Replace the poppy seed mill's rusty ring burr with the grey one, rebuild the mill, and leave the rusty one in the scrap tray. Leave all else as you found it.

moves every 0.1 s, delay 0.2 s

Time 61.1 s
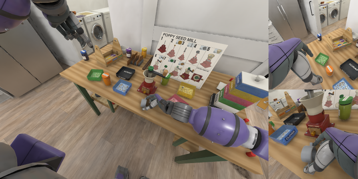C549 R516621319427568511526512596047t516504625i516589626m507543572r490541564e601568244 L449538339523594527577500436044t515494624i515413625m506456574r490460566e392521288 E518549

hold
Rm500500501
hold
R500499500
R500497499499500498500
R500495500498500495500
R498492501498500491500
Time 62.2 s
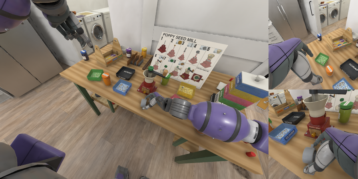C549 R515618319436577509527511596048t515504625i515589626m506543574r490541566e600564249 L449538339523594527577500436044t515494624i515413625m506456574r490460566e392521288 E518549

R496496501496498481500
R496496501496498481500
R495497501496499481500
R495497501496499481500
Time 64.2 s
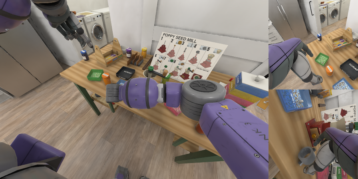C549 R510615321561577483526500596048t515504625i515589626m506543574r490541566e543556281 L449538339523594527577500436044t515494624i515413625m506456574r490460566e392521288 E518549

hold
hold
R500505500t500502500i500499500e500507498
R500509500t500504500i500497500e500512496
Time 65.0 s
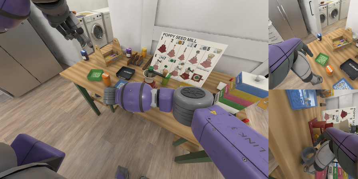C549 R510618320566573482526500596043t516507625i515587626m506543574r490541566e539561279 L449538339523594527577500436044t515494624i515413625m506456574r490460566e392521288 E518549

Rt500504500
Ri500496500
Rt500503500i500496500
Rt500503500i500496500
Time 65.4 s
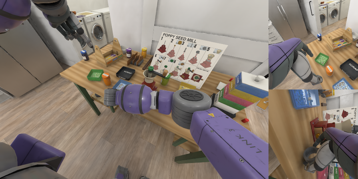C549 R510620321566573482526500596038t516511625i515583626m506543574r490541566e539563279 L449538339523594527577500436044t515494624i515413625m506456574r490460566e392521288 E518549

Rt500503500i500495500
Rt500504500i500495500
Rt500504500i500499500
Rt500504500
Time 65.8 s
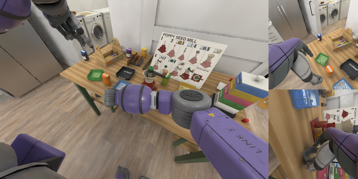C549 R510620321566573482526500596032t515515624i515578626m506543574r490541566e539563279 L449538339523594527577500436044t515494624i515413625m506456574r490460566e392521288 E518549

Rt500505499i500493499
Rt501515497i502481496m500500497r500500498
Rt501524494i503471492r500500497
Rt502527493i504471491m500500497
R500499500t502529493i504471492m500500497r500500497
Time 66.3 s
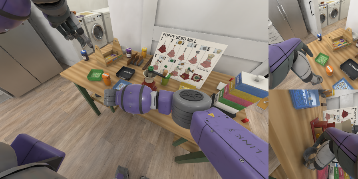C549 R510620320566573482526500596027t515518624i515575625m506543574r490541565e539563279 L449538339523594527577500436044t515494624i515413625m506456574r490460566e392521288 E518549

R500494500m500500497r500500497e502501500
R500489500i503471491m500500497
R501489500502501504500t502529492m500500497r500500497
R502491500505503509500
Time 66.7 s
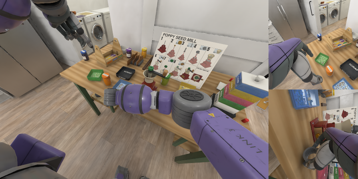C549 R510618320565574482526500596026t516518624i516574625m506544569r490541561e540562279 L449538339523594527577500436044t515494624i515413625m506456574r490460566e392521288 E518549

R502493500507504513500m500500497r500501497
R502494499509505515500e523509495
R503495499509505515500
R504496499509505515500m500501498r500501499
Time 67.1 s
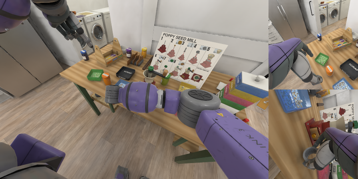C549 R510615320556582485530497595026t516518624i516574625m506544566r490541558e546563279 L449538339523594527577500436044t515494624i515413625m506456574r490460566e392521288 E518549

R504497499509505515500e524502495
R504499498508505515500e524502494
R505499498508505516500e524506491
R504500498508505515500e523510488
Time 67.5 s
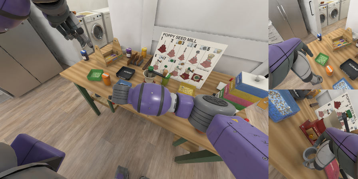C549 R511614320535594494538492592026t516518624i516574625m506544563r490542556e556566276 L449538339523594527577500436044t515494624i515413625m506456574r490460566e392521288 E518549

R504500499509505515500e522510487
R504500498509504515500e522510486
R504499498509504515500e522510485
R504499498509505516500e520510485
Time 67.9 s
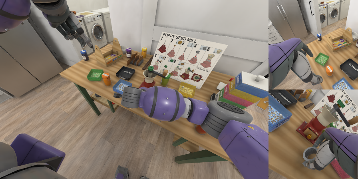C549 R512614320512599505547490588027t516518624i516574625m506545563r490542556e566569271 L449538339523594527577500436044t515494624i515413625m506456574r490460566e392521288 E518549

R504499498509505516500
R504500498508505515500
R504501498508505515500
R504502498509505515500e515516475
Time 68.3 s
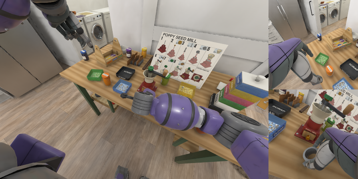C549 R512614320490598519555490583027t516518624i515574625m506545563r490542556e575573264 L449538339523594527577500436044t515494624i515413625m506456574r490460566e392521288 E518549

R504503498509505516500e514516474
R503503498509505516500e513513476
R503504498509505515500
R502504498509504515500
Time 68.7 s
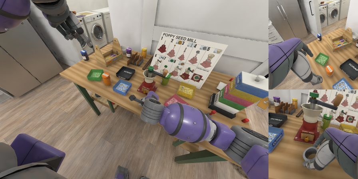C549 R513615319467588534564494577027t515518624i515574625m506545563r490542556e582581252 L449538339523594527577500436044t515494624i515413625m506456574r490460566e392521288 E518549

R501505498508504514500
R501505498507504512500
R501505499505503509500
R501505500503502506500e503502493
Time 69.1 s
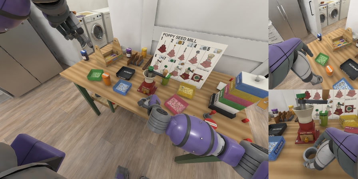C549 R513616319453575547569499572027t515518624i515574625m506545563r490542556e585586243 L449538339523594527577500436044t515494624i515413625m506456574r490460566e392521288 E518549

R501503500
hold
hold
R500503500500500501500
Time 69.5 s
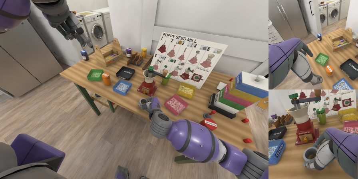C549 R514618319449569551571501570027t515518624i515574625m506545563r490542556e586587241 L449538339523594527577500436044t515494624i515413625m506456574r490460566e392521288 E518549

R500506500
R501508500499500501500
R501507500499500501500
R500504500
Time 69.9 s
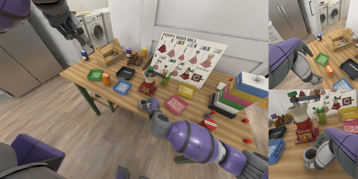C549 R514619319448569551571502570027t515518624i515574625m506545563r490542556e586587240 L449538339523594527577500436044t515494624i515413625m506456574r490460566e392521288 E518549

hold
hold
hold
R500500500500500500500
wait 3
R500500500
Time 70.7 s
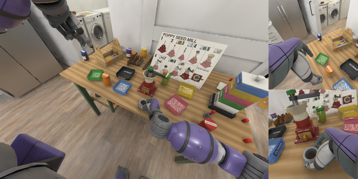C549 R514620319447568551571503570027t515517624i516574625m506545563r490542556e586588239 L449538339523594527577500436044t515494624i515413625m506456574r490460566e392521288 E518549

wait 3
Rt502521495i502480495
R500501500t500506499i500494499
R501502500t500499500i500501500
Rt500499500i500501500
R500502500499500500500t500499500i500502500
Rt500498500i500502500
Rt500494500i500506500m500499502r500499502
Rt500490500i500511500m500499506r500499505
